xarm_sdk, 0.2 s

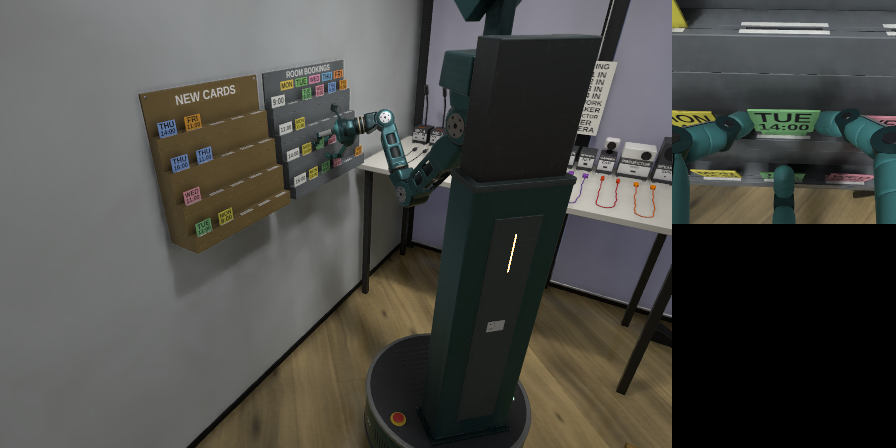R 558 304 936, 56 60 -57, 43 -80 -41, 55, tips 0 -37 152, 32 18 152, -29 17 152. Base. Camera -862 534 1367, 87 -17 -46, -19 -98 -1
arm.set_servo_cartesian([557.8, 303.9, 935.9, -144.3, -45.1, 1.4])
arm.set_gripper_position(316)
arm.move_thumb(0.0, -36.6, 151.9)
arm.move_index(31.7, 18.3, 152.2)
arm.move_middle(-29.4, 17.0, 151.6)
base.move(0.0, 0.0, 0.0)

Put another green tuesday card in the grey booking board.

arm.set_servo_cartesian([557.9, 304.0, 928.8, -144.3, -45.1, 1.4])
arm.set_gripper_position(294)
arm.move_thumb(0.0, -35.0, 151.4)
arm.move_index(30.3, 16.1, 152.3)
arm.move_middle(-30.3, 17.2, 151.6)
